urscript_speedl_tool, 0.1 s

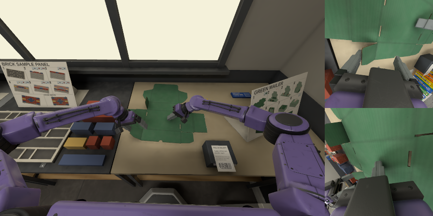R 46 610 436, -67 74 7, 74 67 -7, 0. L -138 564 335, 42 91 1, 90 -42 -9, 94. Base. Head 2 50. Camera 1426, 0 76 65, 100 0 0

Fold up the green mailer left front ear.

speedl(in_tool([0.000, 0.000, 0.000, 0.00, 0.00, 0.00]), a=5) # right
rq_move(255) # right
speedl(in_tool([0.009, 0.098, 0.022, 0.00, 0.00, 0.00]), a=5) # left
rq_move(76) # left
set_base([0.000, 0.000, 0.00])
set_head([0.00, 0.00])
